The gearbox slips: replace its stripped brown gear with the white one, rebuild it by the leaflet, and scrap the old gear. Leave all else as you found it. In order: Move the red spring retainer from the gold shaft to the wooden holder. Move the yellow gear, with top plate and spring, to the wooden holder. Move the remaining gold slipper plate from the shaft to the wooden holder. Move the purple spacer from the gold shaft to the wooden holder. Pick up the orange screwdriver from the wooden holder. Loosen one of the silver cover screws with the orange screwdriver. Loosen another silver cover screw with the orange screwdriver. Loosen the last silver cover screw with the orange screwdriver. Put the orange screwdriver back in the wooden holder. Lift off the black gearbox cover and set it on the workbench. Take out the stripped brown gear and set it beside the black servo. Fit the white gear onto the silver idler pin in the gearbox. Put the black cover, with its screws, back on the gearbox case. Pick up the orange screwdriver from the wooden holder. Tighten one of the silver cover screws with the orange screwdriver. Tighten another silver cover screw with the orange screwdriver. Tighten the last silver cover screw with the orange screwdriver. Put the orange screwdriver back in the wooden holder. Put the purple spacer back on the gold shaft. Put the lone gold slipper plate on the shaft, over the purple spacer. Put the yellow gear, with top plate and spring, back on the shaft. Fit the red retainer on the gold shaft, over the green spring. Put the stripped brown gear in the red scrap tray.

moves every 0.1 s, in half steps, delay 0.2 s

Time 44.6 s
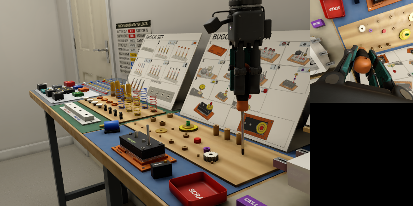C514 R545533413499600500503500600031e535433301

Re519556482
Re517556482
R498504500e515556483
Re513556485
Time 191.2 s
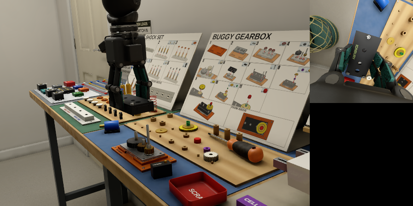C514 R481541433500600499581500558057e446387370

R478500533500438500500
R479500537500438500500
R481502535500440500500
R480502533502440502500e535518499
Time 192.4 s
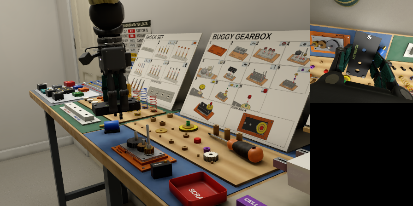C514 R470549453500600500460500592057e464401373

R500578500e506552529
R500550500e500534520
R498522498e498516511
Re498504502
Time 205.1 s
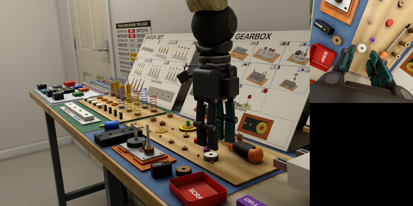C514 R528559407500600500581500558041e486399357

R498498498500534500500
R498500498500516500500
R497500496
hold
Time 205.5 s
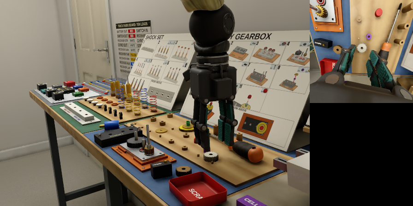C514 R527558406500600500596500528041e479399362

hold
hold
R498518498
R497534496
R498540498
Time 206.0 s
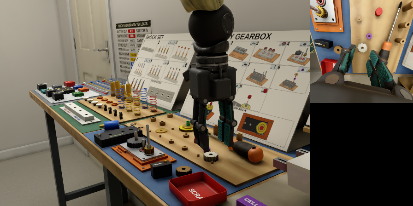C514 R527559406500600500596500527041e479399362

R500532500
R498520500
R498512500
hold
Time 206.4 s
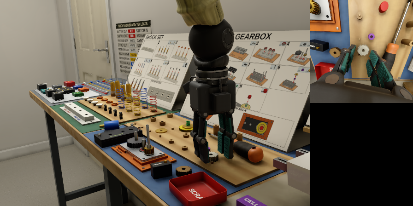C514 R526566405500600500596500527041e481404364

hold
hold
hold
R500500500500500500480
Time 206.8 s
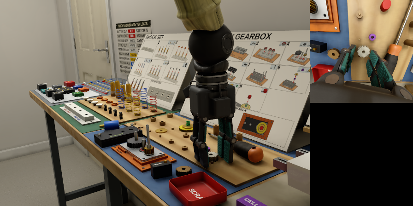C514 R526568405500600500596500527041e482405365

hold
hold
hold
R500486500
R500464500
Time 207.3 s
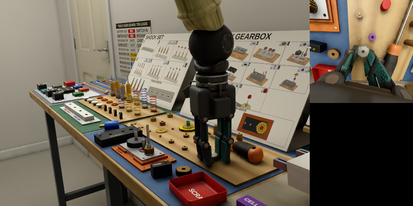C514 R526568405500600500596500527028e482405365

R492438502500498500500e481454477
R482420504500494500500
R461424510500488500500
R433446522500482500500
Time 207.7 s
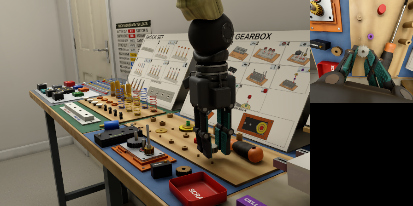C514 R526561406500600500596500528028e480400362

R412468528498480500500
R406476529498480500500
R408478527500480500500
R409476527500482502500e453474501
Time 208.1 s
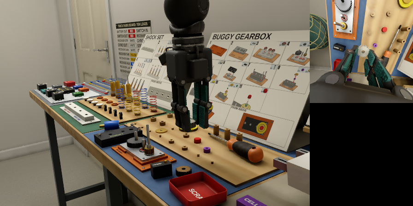C514 R510548410501600500591499541028e465388362

R427486523500486502500
R450502516
R473512510
R491508504
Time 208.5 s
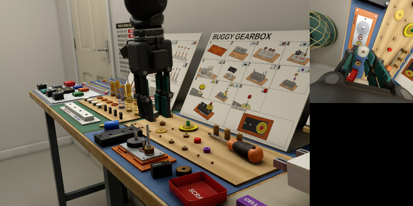C514 R495544415501600500586499551028e457384362

hold
hold
R498500500
hold
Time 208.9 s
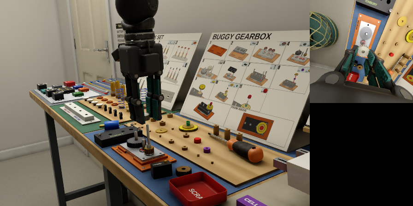C514 R491545416500600500586500551028e455385364

hold
hold
R497510505
R494522511
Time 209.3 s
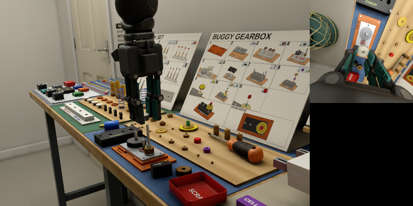C514 R491546416500600500586500551028e455385364

R496538509
R499546504
R500542500
R500528500
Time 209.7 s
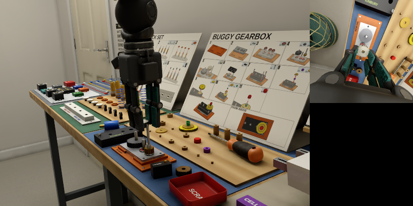C514 R490552418500600500586500551028e456388367

hold
R498502500
hold
hold
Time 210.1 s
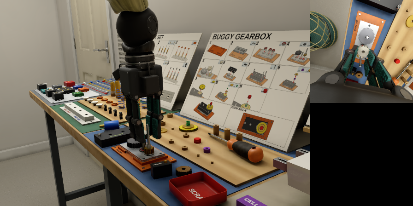C514 R490557418500600500586500551028e458393370

hold
R500502500
R500504500
R500508500
R500510500
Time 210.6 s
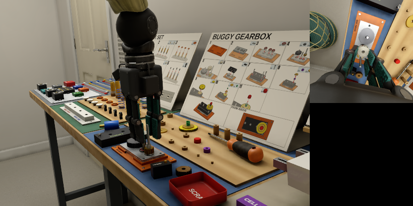C514 R490557418500600500586500551028e458393370

R500510500
R500510500
R500510500
R498510498
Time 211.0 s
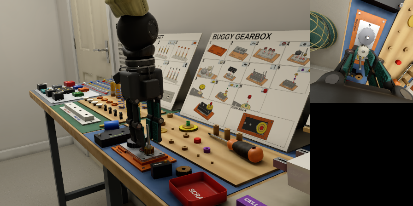C514 R490559418500600500586500551028e459395371

R498510500
R500510500
R500510500
R500498500
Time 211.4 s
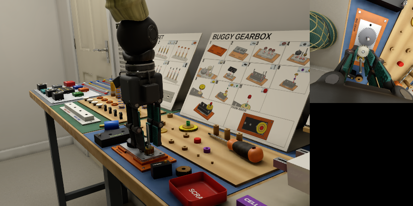C514 R490561418500600500586500551028e459396372

hold
hold
hold
hold
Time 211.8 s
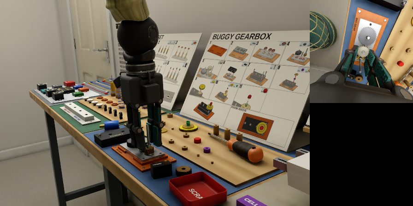C514 R490561417500600500586500551028e459396372

hold
R500500500500500500510
R498500500500500500507
hold
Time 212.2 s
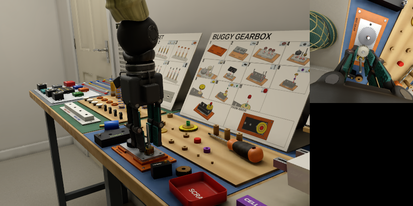C514 R490561417500600500586500551028e459396372

hold
hold
hold
hold
hold
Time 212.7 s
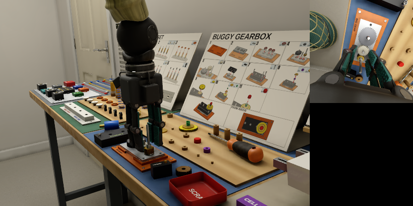C514 R490561418500600500586500551035e459396372

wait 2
R500474500500500500504
R500446502
R495420505
R489416515
R474448542500496500500
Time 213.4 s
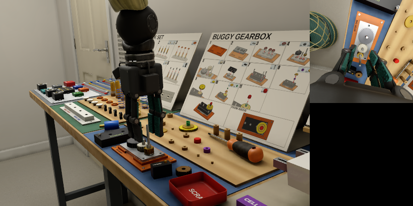C514 R490551418500600501586500551039e455389368

R463488567498486500500
R463510567498460500500e499522523
R470512555500434500500e526520507
R474510544500422500500e533520503
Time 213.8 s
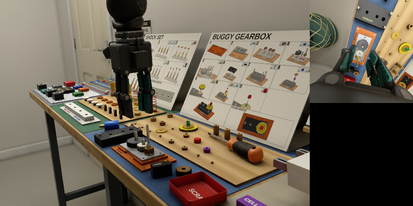C514 R483546430500600500578500563039e449388370

R473510540500420500500
R473510546502420500500
R473512546500420500500
R475512546500420500500
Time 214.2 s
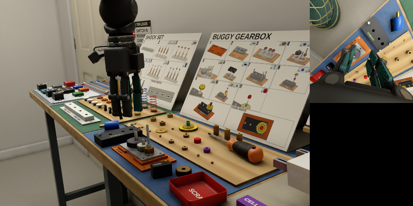C514 R478547438500600500536500593039e454391370

R474512544500422500500
R474516542500422500500e538534507
R477520539502428500500e538536507
R485524528502452500500e525532511
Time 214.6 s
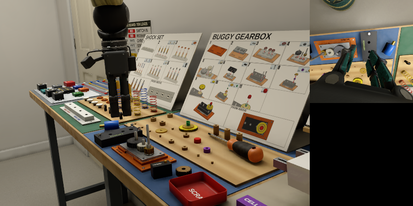C514 R473550448500600499477501597039e461397373

R491526514500478500500
R495518505
R496510501
R500502500
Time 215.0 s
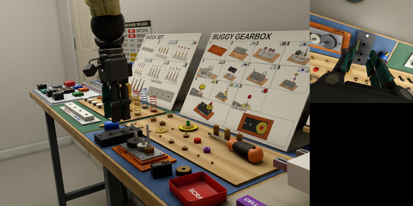C514 R470556453500600499449501586039e466405375

hold
hold
hold
R498508498500500500528
R498516498
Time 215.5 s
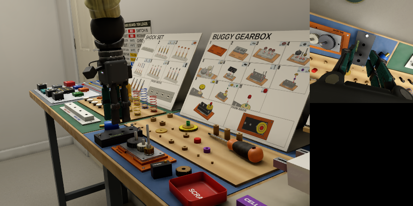C514 R470556453500600500449500586039e466405376

R500524498500502500500
R500526500
R498532500
R498534500
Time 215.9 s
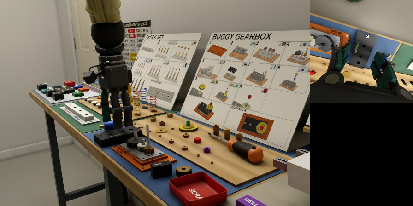C514 R470560452500600500450500586067e466407377

R500532500
R500524500
R500516500
R500508500
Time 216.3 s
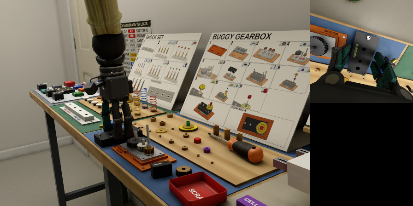C514 R469567453500600500450500586067e466413380

R500504500
hold
hold
hold
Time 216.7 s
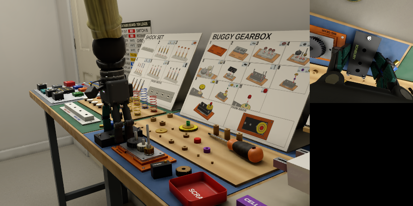C514 R470569453500600500450500586067e466414381

R500500500500500500482
hold
hold
hold
R500484500
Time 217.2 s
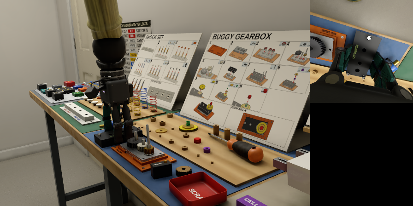C514 R470569453500600500450500586057e466414381

R500458500
R500438500500512500500
R498434498500534502500e485454477
R498438498500550502500e476454480
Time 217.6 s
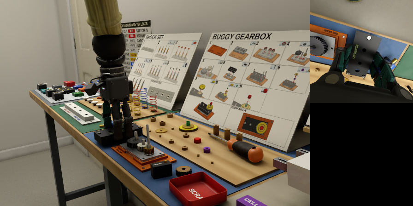C514 R470565453500600500450500586057e466411379

R500442500500558500500e465456487
R502444500500560500500e457458490
R501444496500562500500e455460491
R505452487500562500500
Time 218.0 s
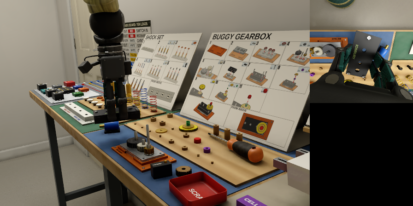C514 R470551453500600500481500598057e460401375

R515464472498562500500
R521478461498562502500
R528490458500562502500
R527498454500562500500
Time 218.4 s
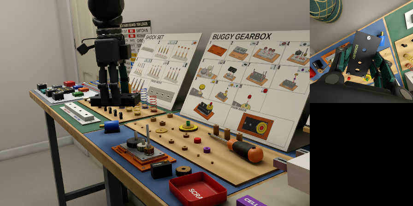C514 R471542449500600500527500596057e451392373

R527500452500560500500
R526500450500558500500
R532498447498554500500e492486489
R535506442498538500500e509488486
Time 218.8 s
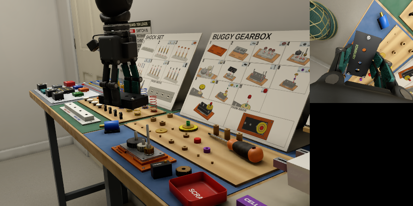C514 R478541438500600501572500570057e446387370

R538520435500518500500e529494484
R530534447e533506491
R513540475e524520507
R501534496e509522516
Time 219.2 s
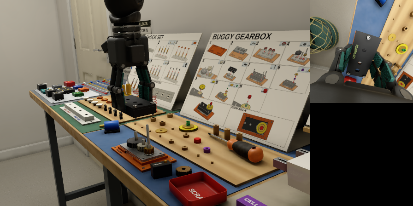C514 R484542427500600500586500551057e448386368

R498518502e500512512
R498504500e499504504
R500500498
hold
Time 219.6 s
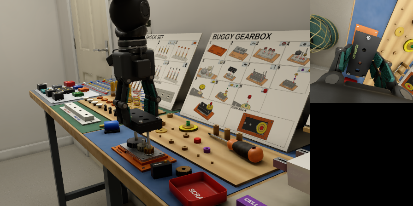C514 R486549424500600500586500551057e452389370

hold
hold
hold
hold
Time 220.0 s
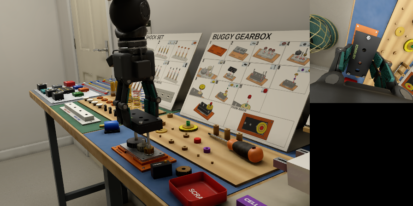C514 R486549424500600500586500551057e452389370

R500506500
R500516500
R502528500
R502534500
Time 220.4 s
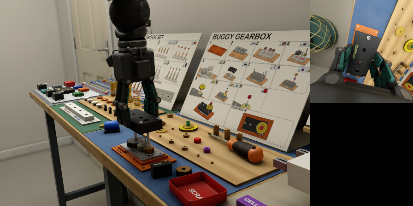C514 R486550424500600500586500551057e452390370

R500532498
R498526498
R498512500
R500504500
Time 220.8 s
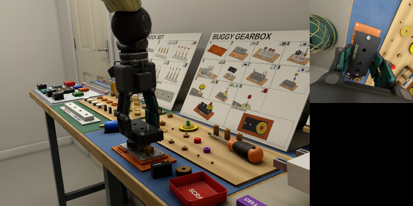C514 R487557424500600500586500551057e454394373

hold
hold
hold
R498500500
R498504500
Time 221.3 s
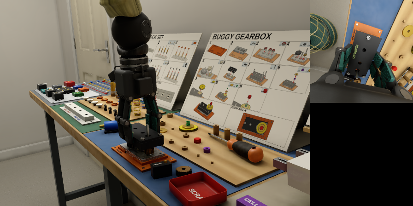C514 R487559424500600500586500551057e455395374

R500508500
R500510500
R500510500
R500508500
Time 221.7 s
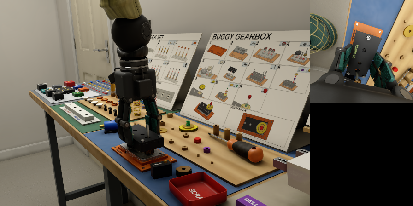C514 R486560424500600500586500551057e455396374

R500508500
R500508500
R498508500
R498508498
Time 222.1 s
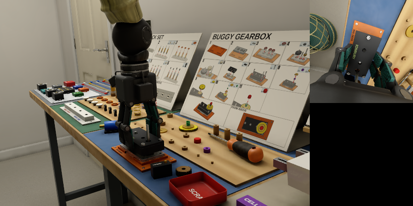C514 R487562424500600500586500551057e456398375

R500510498
R500510500
hold
R500498500
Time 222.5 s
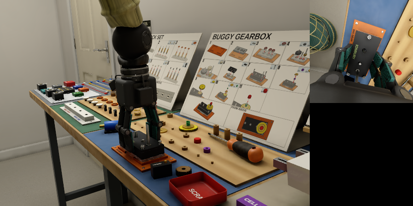C514 R487564424500600500586500551057e456400377

R500498500
hold
hold
hold
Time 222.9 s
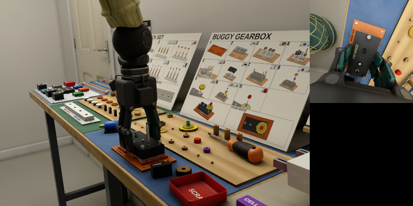C514 R487564424500600500586500551057e456399376

hold
R500500500500500500510
hold
hold
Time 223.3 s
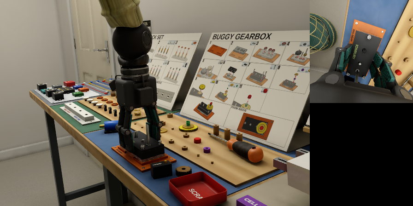C514 R487564424500600500586500551060e456400376

hold
R498492500
R498468500
R500442500
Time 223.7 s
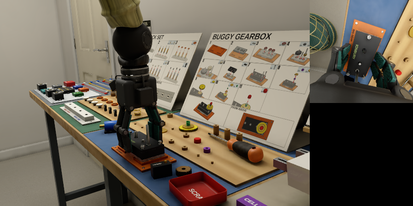C514 R487564424500600500586500551067e456400376

R502416498500502500500
R513408495500504500500
R549436488500506500500
R583474479498506500500
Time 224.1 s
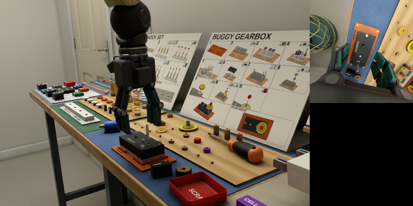C514 R487550424500600501586500551067e452392372

R603504475498506500500e569512478
R607514474500508500500e576520480
R604516471500508500500
R603512473500506500500
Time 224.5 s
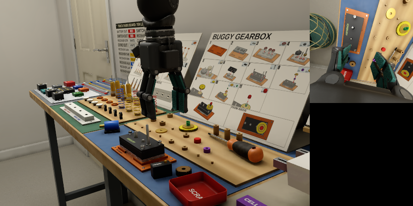C514 R508546419500600500589500546067e463389364

R603514473500506498500
R605514473500508498500
R601516473500506498500
R591516477500504498500
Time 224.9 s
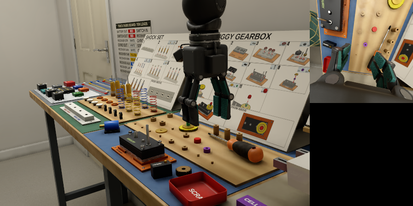C514 R530549413500600500591501541067e477396361

R564522483e548532486
R537524490e535526491
R513516495e514514499
R502506500e503506504
